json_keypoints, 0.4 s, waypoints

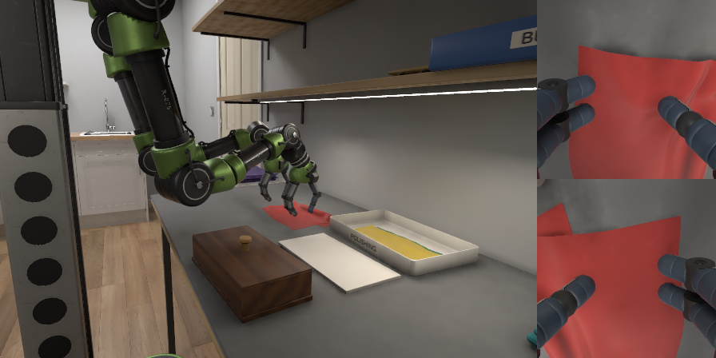R 554 -80 849, -1 0 -100, -100 2 1, 45, tips 0 -32 145, 12 31 147, -12 31 146. L 560 102 851, -1 0 -100, 100 -2 -1, 46, tips 0 32 145, 12 -31 147, -12 -31 147. Base. Camera 7 -920 1147, 45 87 -20, 89 -45 1
{"right": {"points": [555.1, -79.4, 969.4, 586.9, -80.5, 849.2, 521.6, -79.0, 849.6], "thumb": [0.0, -31.9, 145.4], "index": [11.5, 30.6, 146.5], "middle": [-11.5, 30.6, 146.3]}, "left": {"points": [560.9, 101.5, 970.6, 592.5, 101.2, 850.3, 527.0, 102.6, 850.9], "thumb": [0.0, 32.0, 145.5], "index": [11.5, -30.6, 146.6], "middle": [-11.5, -30.7, 146.7]}, "base": [0.0, 0.0, 0.000]}

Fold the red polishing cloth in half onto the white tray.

{"right": {"points": [550.7, -79.4, 936.7, 582.7, -80.7, 816.4, 517.0, -78.7, 816.9], "index": [11.5, 31.4, 146.2], "middle": [-11.5, 30.6, 146.4]}, "left": {"points": [558.8, 100.5, 937.9, 590.4, 99.8, 817.5, 524.7, 101.9, 818.2], "thumb": [0.0, 32.1, 145.4], "index": [11.5, -30.5, 146.6], "middle": [-11.5, -31.5, 146.7]}}
